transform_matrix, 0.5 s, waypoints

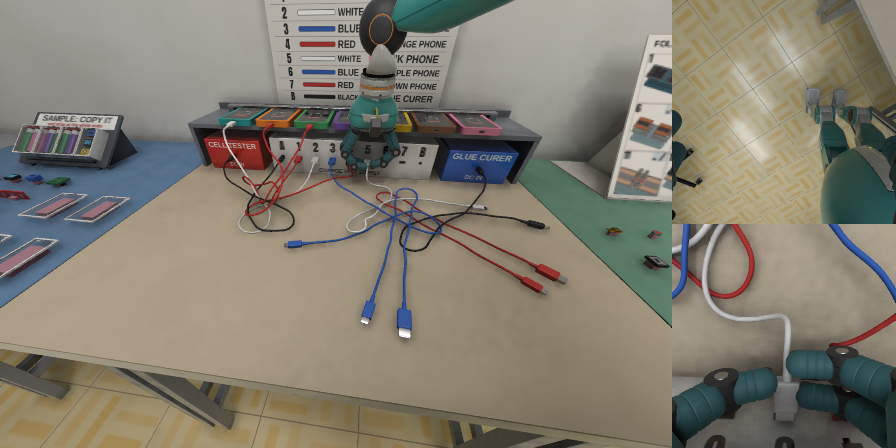R 440 -442 38, 7 -6 -100, 74 68 1, 7, tips 0 -13 129, 12 9 129, -12 14 131. L 346 331 490, 0 0 -100, 0 -100 0, 126, tips 0 75 145, 12 -74 147, -12 -74 147. Base. Head -46 39. Camera 168 -61 255, 54 -56 -63, -72 -70 0
right matrix: -0.673 0.737 0.067 0.440 0.734 0.676 -0.063 -0.442 -0.092 0.007 -0.996 0.038; gripper: 0.007; thumb: 0.000 -0.013 0.129; index: 0.012 0.009 0.129; middle: -0.012 0.014 0.131
left matrix: 1.000 0.000 0.000 0.346 0.000 -1.000 0.001 0.331 0.000 -0.001 -1.000 0.490; gripper: 0.126; thumb: 0.000 0.075 0.145; index: 0.012 -0.074 0.147; middle: -0.012 -0.074 0.147
base: 0.000 0.000 0.000
head: -0.800 0.682

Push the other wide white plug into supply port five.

right matrix: -0.672 0.738 0.066 0.447 0.735 0.675 -0.063 -0.450 -0.091 0.006 -0.996 0.037; gripper: 0.000; thumb: 0.000 0.002 0.119; index: 0.012 0.000 0.124; middle: -0.012 -0.002 0.122
head: -0.798 0.682
